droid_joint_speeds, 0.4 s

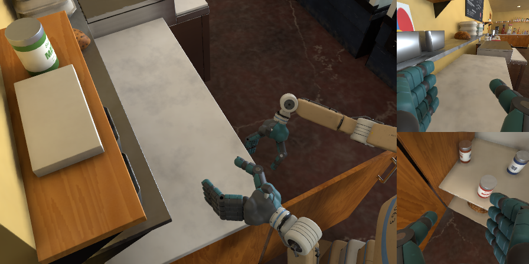R joints 25 38 78 77 -88 23, 577 -292 772, 18 65 -74, 95 -31 -4, 103, tips 0 -66 180, 43 63 184, 14 63 184, -14 63 184, -43 63 184. L joints 42 4 130 15 -81 93, 631 73 1198, 91 -40 -10, -40 -92 -1, 109, tips 0 69 180, 43 -66 184, 14 -66 184, -14 -66 184, -43 -66 184. Torso joints 433. Camera 496 554 2164, 23 -52 -82, -94 -35 -4

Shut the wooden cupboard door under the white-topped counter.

[-0.38, 0.48, 0.88, 0.39, -0.02, 0.38, 0.32, 0.000, -0.005, 0.000, 0.000, 0.005, 0.000, 0.000, 0.005, 0.000, 0.000, 0.005, 0.000, 0.000, 0.005, 0.000, 0.00, 0.00, 0.00, 0.00, 0.01, 0.00, 0.30, 0.000, 0.000, 0.000, 0.000, 0.000, 0.000, 0.000, 0.000, 0.000, 0.000, 0.000, 0.000, 0.000, 0.000, 0.000, 0.000]
